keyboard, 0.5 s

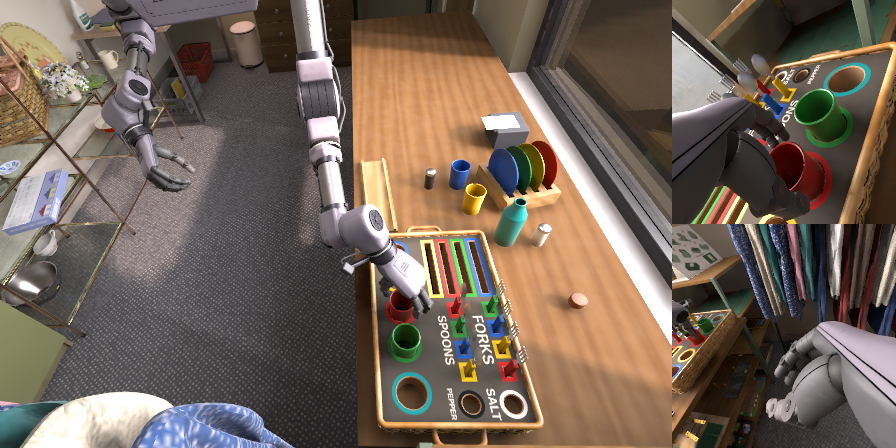R -444 578 678, 72 69 2, -10 14 -99, 26, tips 15 26 125, 22 67 125, 5 67 125, -13 68 122, -33 68 109. L 84 734 370, 3 100 0, -79 2 61, 67, tips 15 -6 124, 24 -88 126, 5 -88 126, -11 -40 66, -27 -38 59. Base. Camera 851, -7 77 64, 100 9 0

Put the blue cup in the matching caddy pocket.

R> x1 L> d32 r25 w50 q7 j1 z2 thumb 0 1 0 index 0 -2 0 middle 0 -2 0
